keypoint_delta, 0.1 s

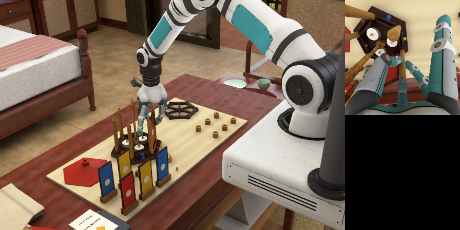R -97 753 1322, -1 100 2, 98 1 -18, 8, tips 0 -12 146, 100 -32 140, 7 9 147, -7 9 146, -89 -29 145. Base. Camera 875, -2 49 87, 100 4 0

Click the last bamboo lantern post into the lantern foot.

R500498500504500500495500501t500499500i500500500m500501500r500501500l500500500 B500500500
